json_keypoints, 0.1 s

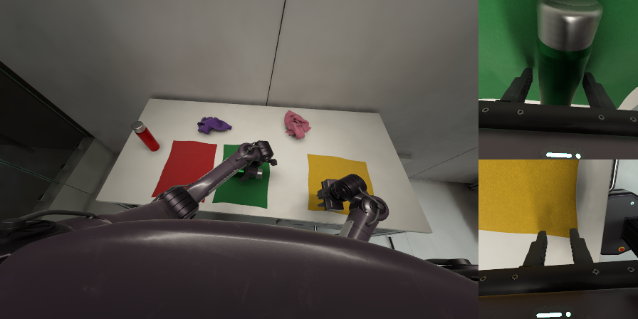R 351 -323 943, 9 0 -100, -100 0 -9, 32. L 470 16 912, 0 34 -94, -100 1 0, 72. Base. Head 5 60. Camera 121 4 1640, 50 4 -87, 9 -100 0
{"right": {"points": [340.5, -323.4, 1062.3, 376.7, -323.2, 944.9, 324.9, -323.3, 940.5]}, "left": {"points": [469.5, -25.3, 1024.9, 424.0, 16.5, 912.3, 515.7, 15.3, 912.2]}, "base": [0.0, 0.0, 0.000], "head": [0.088, 1.046]}

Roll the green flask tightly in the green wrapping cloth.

{"right": {"points": [340.6, -323.3, 1062.3, 376.8, -323.1, 945.0, 325.0, -323.2, 940.5]}, "left": {"points": [469.4, -24.9, 1035.7, 424.0, 16.9, 923.1, 515.6, 15.7, 923.0]}, "head": [0.090, 1.045]}
